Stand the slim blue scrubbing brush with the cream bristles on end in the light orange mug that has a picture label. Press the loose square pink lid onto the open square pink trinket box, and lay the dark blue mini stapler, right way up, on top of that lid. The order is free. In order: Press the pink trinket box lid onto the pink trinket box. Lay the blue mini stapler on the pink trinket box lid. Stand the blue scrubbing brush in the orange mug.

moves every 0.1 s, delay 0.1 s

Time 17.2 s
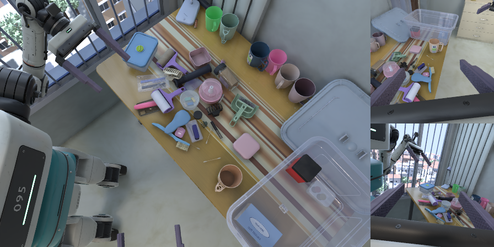C572 R474664235486507599599494514128e417695158 L444665342572549451452484414128e364695349

hold
R500503500 L500503500
R500509500e500509500 L500509500e500509500
R500517500e500518500 L500517500e500518501
R500523500e499522500 L500523500e500522499
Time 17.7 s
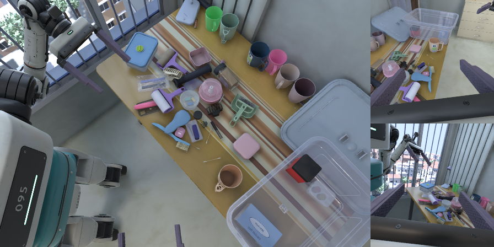C572 R474669235486507599599495514128e417699158 L444669342572549451452484414128e364699349

R500525500e498522500 L500525500e499523495
R500523500e499521500 L500522500e500521498
R500521500e500520500 L500521500e500520500
R500519500e501520500 L500520500e500520501
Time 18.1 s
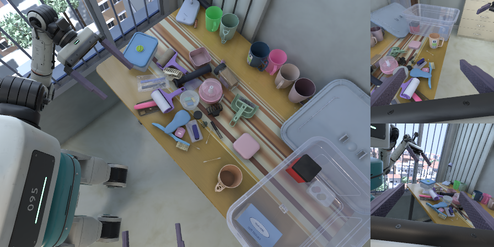C572 R474679235486507599599494514128e416708158 L444680342572549451452484414128e364709348

R500515500e502519500 L500515500e501518506
R500507500e503512500 Le501510507
L500501500
hold
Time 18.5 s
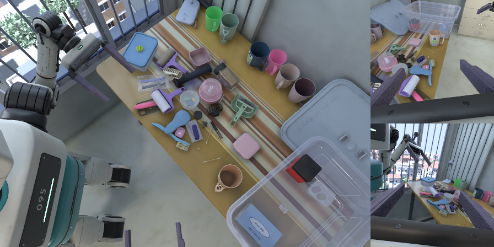C572 R474683235486507599599494514128e417713158 L444684342572549451452484414128e364713350

hold
hold
L510503498501501500500e495496503
R500500500 L521506494501502500500e493492508
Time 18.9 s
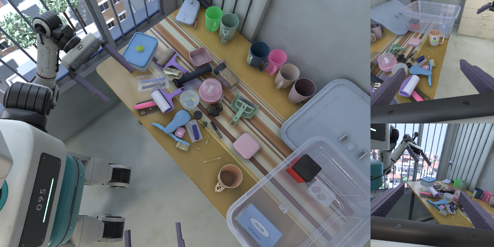C572 R474683235486507599599494514128e417713158 L446684341571550451452484414128e363713350

L532510491502503500500e503494513
L541512490502503500496
L546514489503504500500
L547515488503504499494
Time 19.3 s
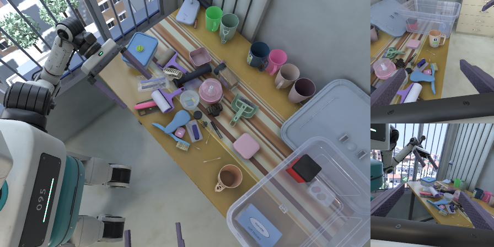C572 R474683235486507599599494514128e417713158 L463690336568552448447486417124e368710358

L548515488503504499500
L548516488503504500500
L548517488503503500500
L548518488503503499496
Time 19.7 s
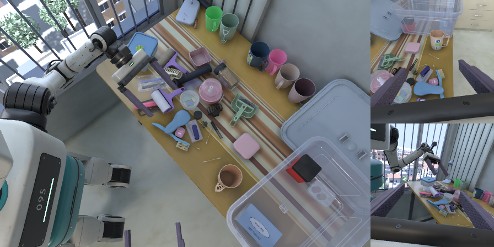C572 R474683235486507599599494514128e417713158 L484697330564554445441489420122e382707367

L547518489503504499500
L547519489503504499500e537494508
L547519489503503499500e539496503
L547519489503503499496e540497500
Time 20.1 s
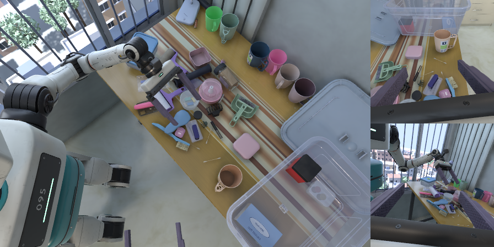C572 R474683235486507599599494514128e417713158 L504705325560556444435493424118e398704371

L547520489503503499500e541498495
L547521489502503499500e542500489
L546522489502504500500e542501484
L546523489503504500497e542501480
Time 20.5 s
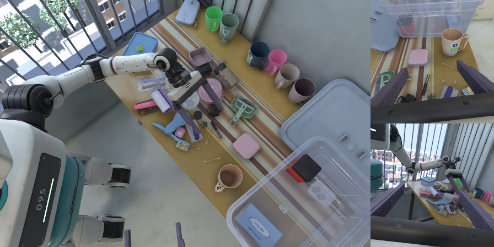C572 R474683235486507599599494514128e417713158 L525715319556558442431495428114e417703366

L546522488503503499500
L546522489503503499500
L543522490503503499500
L537520491503503499500
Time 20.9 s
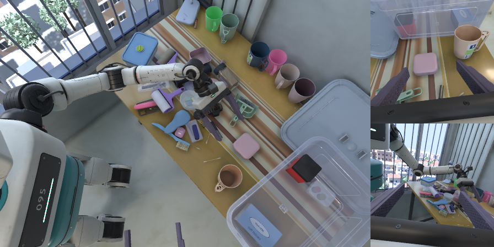C572 R474683235486507599599494514128e417713158 L544725314553560441426498433111e435701356

L528515493
L519509496501500500500
L509504498501500500500
hold
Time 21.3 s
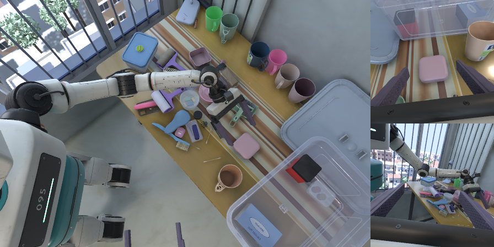C572 R474683235486507599599494514128e417713158 L553730312552562440425500434111e443698350

hold
hold
hold
hold
L504506496
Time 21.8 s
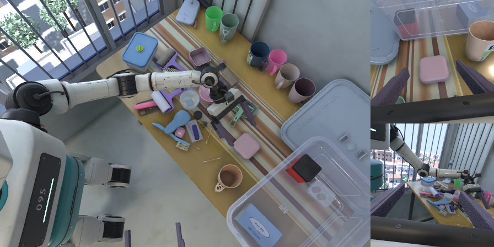C572 R474683235486507599599494514128e417713158 L553730312552562441425500434111e443698350

L508512492
L512517487
L513521486
L511521487
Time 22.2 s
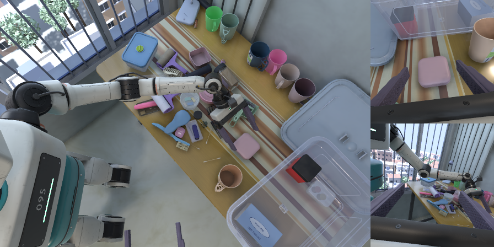C572 R474683235486507599599494514128e417713158 L558737307552562441425500434111e447698344

L509519490500499500500
L506514494
L503511496
L502505499
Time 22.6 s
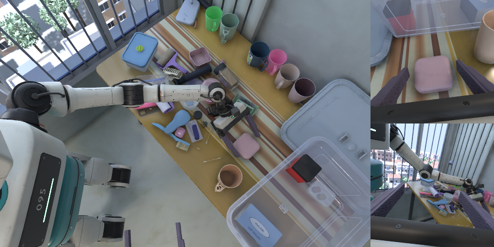C572 R474683235486507599599494514128e417713158 L560744303552562441425500434111e450697340

hold
L500500500
L500500500500500500460
L500500500500500500460
L500500500500500500460
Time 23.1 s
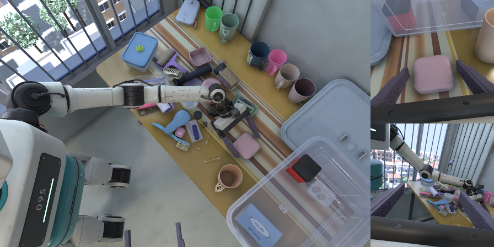C572 R474683235486507599599494514128e417713158 L560744303552562441425500434111e450697340

hold
L500500500500500500460
L500500500500500500490
L500499500500500500490
L499492501500500500490
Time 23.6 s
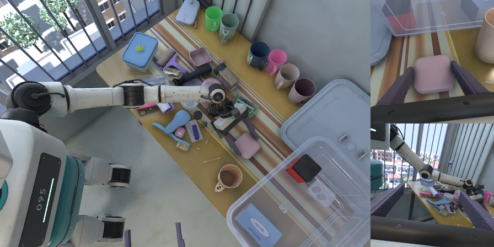C572 R474683235486507599599494514128e417713158 L560744303552562441425500434088e450697340

L498484503
L496477504e496500507
L496473505e496500508
L496477504e498498507
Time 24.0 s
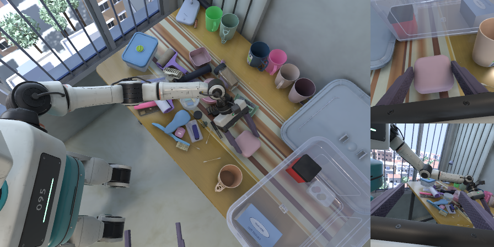C572 R474683235486507599599494514128e417713158 L559735305552562441425500433088e449697343

L498485502
L499493501
hold
hold
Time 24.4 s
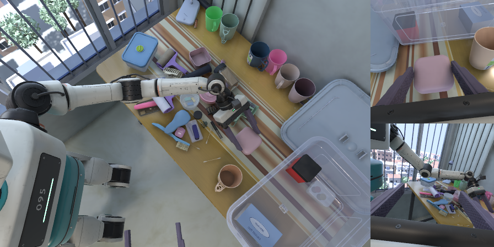C572 R474683235486507599599494514128e417713158 L558730306552562441425500434088e448697344

L498495507500497500500
L494489515500494500500
L490483526500491500500
L487480535500488500500
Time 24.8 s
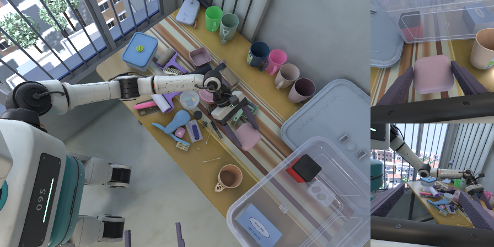C572 R474683235486507599599494514128e417713158 L556726312557562446432500427088e443698350

L484480542500485500500
L482483547500483500500
L481488549500482500500e468505523
L480494550500482500500e468505519
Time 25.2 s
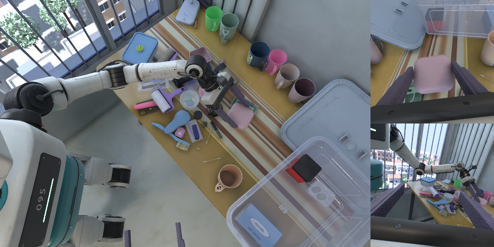C572 R474683235486507599599494514128e417713158 L548719333569562463452500412088e430700362

L480498551500481500500e468503517
L480499551500481500500e469502515
L480500551500482500500e472502512
L480501551500482500500
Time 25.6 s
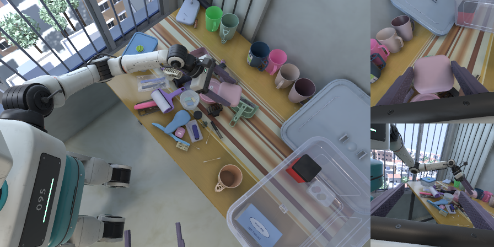C572 R474683235486507599599494514128e417714158 L539718356577561484479500402088e416701369

L479500551500481500500
L479500550500481500500
L479502551500481500500
L478505552500481501500
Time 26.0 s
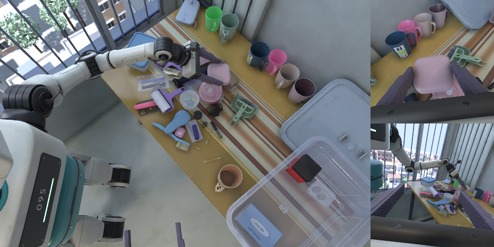C572 R474683235486507599599494514128e417714158 L530718379579561506508499400088e406702371

L477510551501481501500
L478513549501482500500e488510492
L481515543500484500500
L484515535500486500500
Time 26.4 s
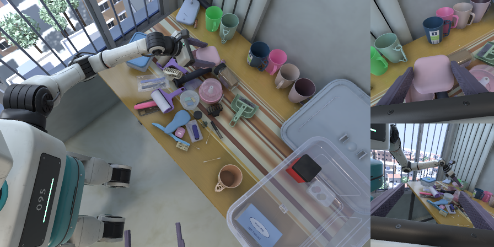C572 R474683235486507599599494514128e417713158 L521723400574561527534499406088e400705369

L489512525501490500500
L493508516501494501500
L496504507500497501500
L499501501
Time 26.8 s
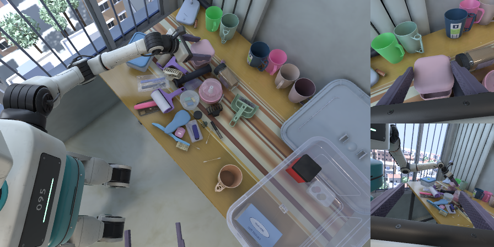C572 R474683235486507599599494514128e417713158 L517727408571562535544500410088e399706368

hold
hold
hold
L498506498
L496512497500499500500
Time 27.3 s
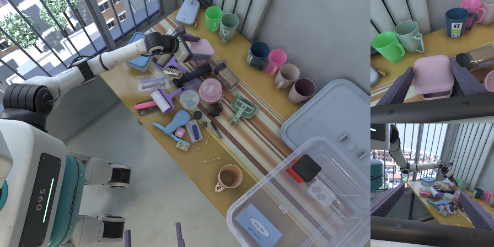C572 R474683235486507599599494514128e417713158 L517728408570562535544500410088e399707368

L496514498
L498512498
L499511499
L500510500
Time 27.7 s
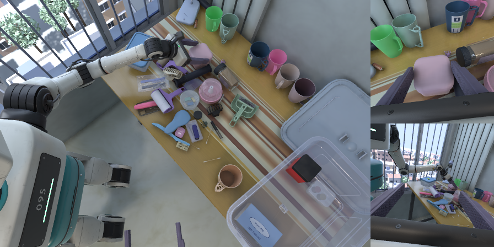C572 R474683235486507599599494514128e417713158 L515734407570562535545500411088e397709365

L500510500
L499511500
L499516500498500502500
L500521500497500503500
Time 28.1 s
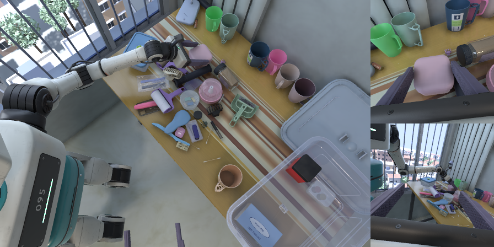C572 R474683234486507599599494514128e417713158 L516735407570561537545502411088e397709365

L500525500496500504500
L499527499494500505500
L498522499
L498518499
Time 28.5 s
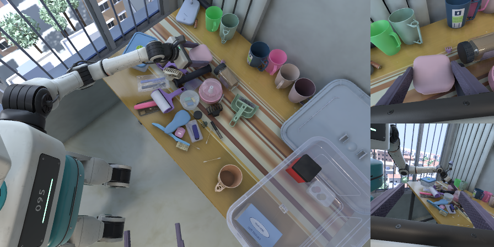C572 R474683234486507599599494514128e417713158 L516738407569563536545502411089e398709365

L498512499497500501500
L498504500498500499500
L498499500498500498500
L498495499499500498500
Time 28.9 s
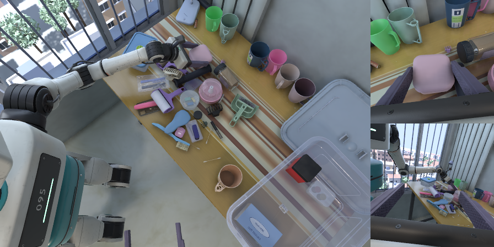C572 R474683235486507599599494514128e417713158 L516738407570562535545500411089e397710365

L499492499
L500491500
hold
hold
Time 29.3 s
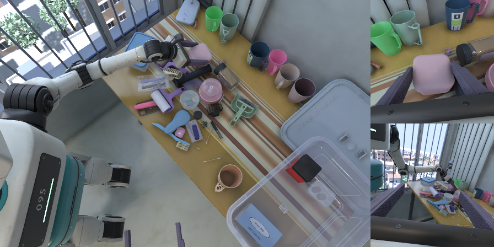C572 R474683235486507599599494514128e417713158 L515735407571562535545500411089e397709365

hold
L501499500500500501500
L502499500
L501502500499500501500
L500506500
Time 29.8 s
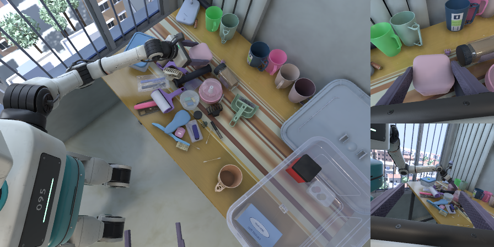C572 R474683235486507599599494514128e417713158 L516735407570562535545500411089e398709366

L500506501
L499506501499500499500
L499503501497500498500
L499502501496500498500
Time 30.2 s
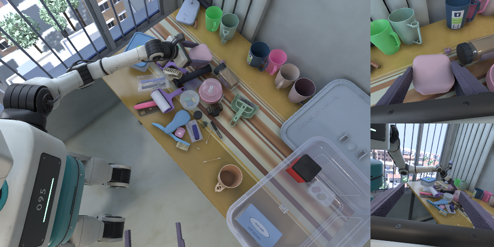C572 R474683235486507599599494514128e417713158 L516737407570563534545498411089e397709365

L500503501495500498500
L500504501495500497500
L500504500495500497500
L499505500496500498500
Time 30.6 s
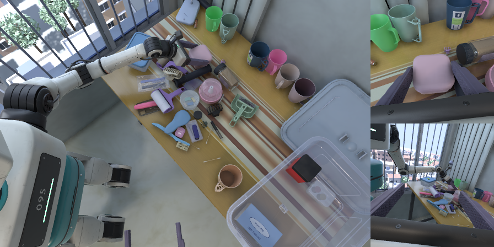C572 R474683235486507599599494514128e417713158 L516738408573562529544489411089e396709365

L500503500498500499500
L500501500
hold
hold
L500506500499500501500
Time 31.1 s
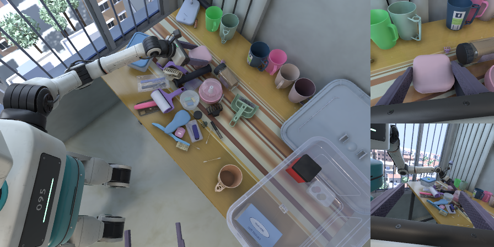C572 R474683235486507599599494514128e417713158 L515739408574562527544486411089e396709365

L500510500498500503500
L500514500498500504500
L500517500498500504500
L499517500
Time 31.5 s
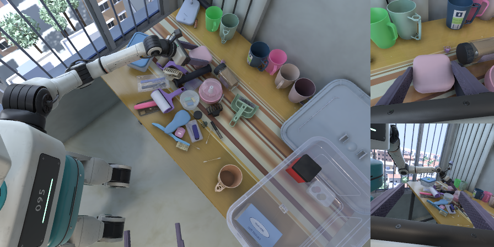C572 R473683234486507599599494514128e417713158 L516740408573563526544485412089e397709365

L499516500499500504500
L499511500500500502500
L498504500501500501500
L498499500501500500500
L499495500501500499500
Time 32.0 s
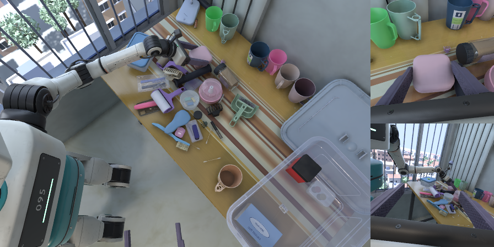C572 R474683235486507599599494514128e417713158 L516740408573563526544485411089e396709365

L500492500
L501491500
hold
L500498500
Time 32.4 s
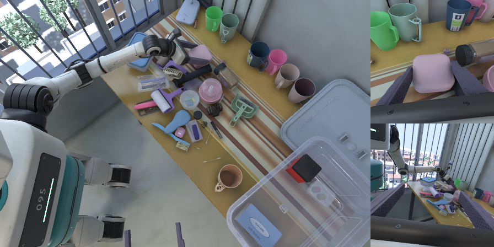C572 R474683235486507599599494514128e417713158 L516737408574562527544486411089e396709366

hold
hold
L500504500
L500507500
L500507500
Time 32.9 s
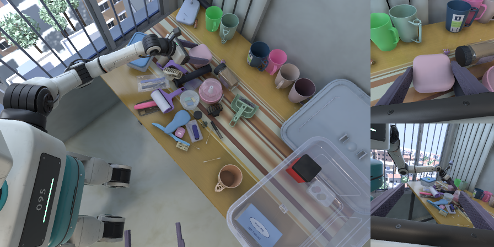C572 R474683235486507599599494514128e417713158 L515738408574562527544486411089e396709365

L500505499500500500510
L500503499500500500509
hold
hold
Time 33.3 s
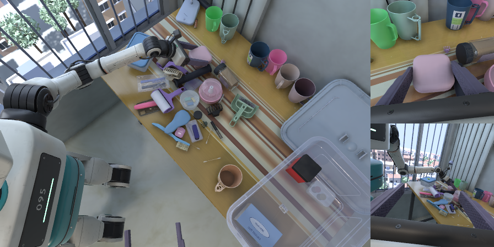C572 R474683235486507599599494514128e417713158 L516740408574562527544486411089e396709365

hold
hold
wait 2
L500488500
L500476498
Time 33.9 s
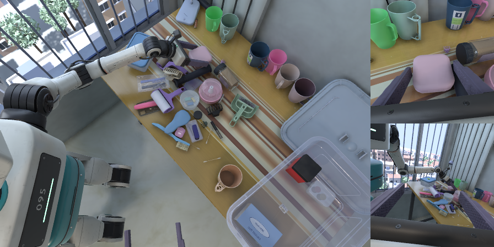C572 R474683235486507599599494514128e417713158 L515739408574562527544486411098e396709365

L499467490501501500500
L497463479501502501496
L495468465501502502500
L494477454501503502494
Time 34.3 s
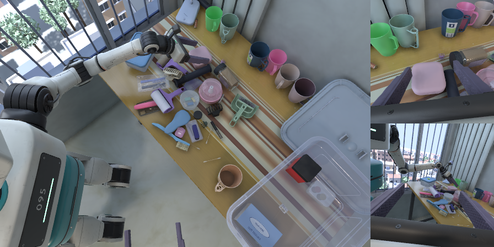C572 R474683235486507599599494514128e417713158 L514724401574562526543487410098e395707367

L493486449501504502500
L493492447502505502497
L493497446502505502500
L492499446501504502497
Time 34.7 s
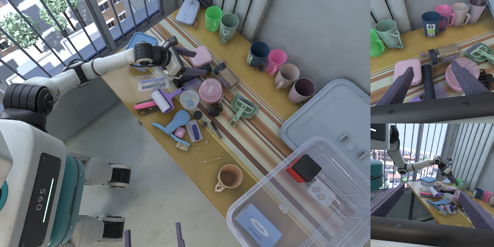C572 R474683235486507599599494514128e417713158 L511719378573564524538491408089e394710365

L492500445501504502500
L493501446501505503500
L494502446501505503500e511502497
L494504447501504502495e514479523
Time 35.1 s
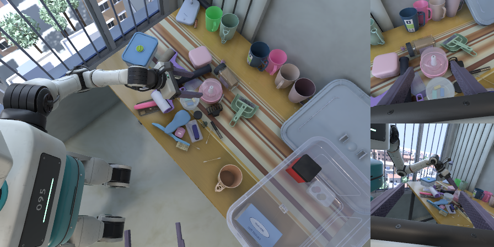C572 R474683235486507599599494514128e417713158 L507719354573566521532495405086e398712362

L495505456501504501500e518458542
L495507467501503502500e523452541
L495508471500503502500e528453530
L496508474500503502500e529456522
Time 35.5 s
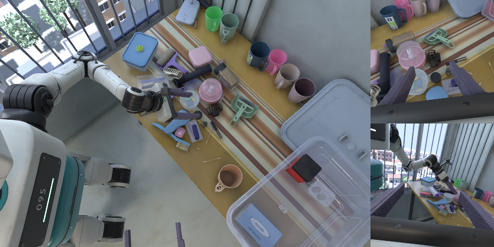C572 R474683235486507599599494514128e417713158 L505721336572566520528498404081e408694377

L497509478e530460515
L497509481500502501497e529464509
L497509482500502501497e528469503
L497509482500502502500e527475499
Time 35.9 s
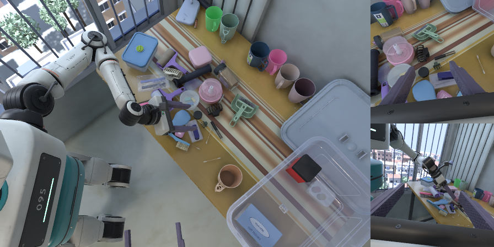C572 R474683235486507599599494514128e417713158 L503724326572567518525499403081e422679380

L497510483e526480496
L497509484500501501500e523484495
L498505491500501501500e514489496
hold
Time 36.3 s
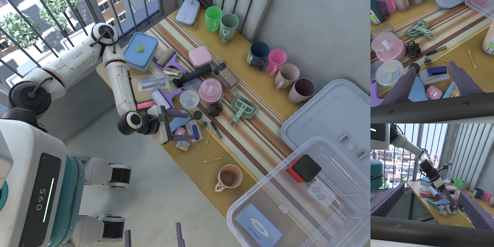C572 R474683235486507599599494514128e417713158 L502728319572568517523500403078e431672378

hold
hold
L508509500e507495497
L516518501e515488494
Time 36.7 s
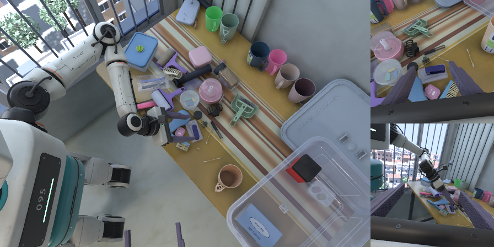C572 R474683235486507599599494514128e417713158 L502729318571568517523500403078e433671378

L517522501e522479491
L514524500e528471487
L509521501e528469484
L504516502e523473484
